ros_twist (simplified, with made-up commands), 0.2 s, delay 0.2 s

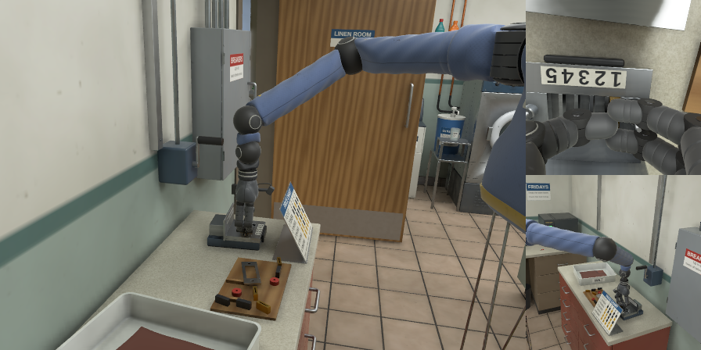R 697 -528 55, 0 1 -100, 14 99 1, 0, tips 0 -7 156, 15 4 157, -15 4 157. Camera 676 745 650, -2 -95 -30, -100 1 3

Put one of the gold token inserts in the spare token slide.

twist: {linear: {x: -0.007, y: -0.001, z: 0.021}, angular: {x: 0.00, y: 0.00, z: 0.00}}
gripper: {position: 0.000}
thumb: {thumb_x: 0.000, thumb_y: -0.006, thumb_z: 0.001}
index: {index_x: 0.000, index_y: 0.008, index_z: 0.000}
middle: {middle_x: 0.000, middle_y: 0.008, middle_z: 0.000}
